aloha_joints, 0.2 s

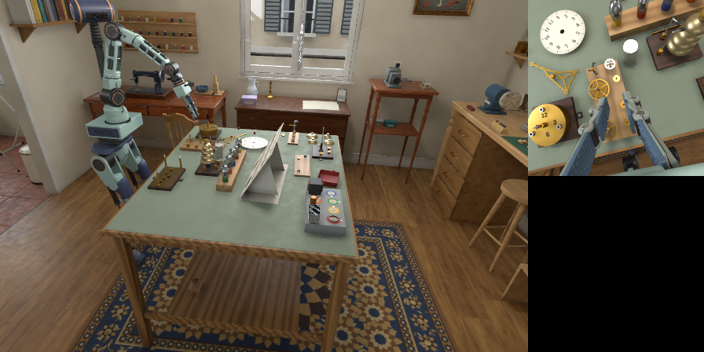R joints -65 10 -59 122 10 29 0, 502 64 246, 40 -1 -92, 0 -100 1, 26. Torso joints 420. Base. Camera 1183 -1716 890, -12 86 -50, 99 15 2
[-1.131, 0.174, -1.028, 2.135, 0.175, 0.513, 0.007, 0.19, 0.420, 0.000, 0.000, 0.000]

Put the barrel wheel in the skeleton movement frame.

[-0.975, 0.331, -0.859, 2.094, 0.392, 0.444, -0.127, 0.19, 0.420, 0.000, 0.000, 0.000]
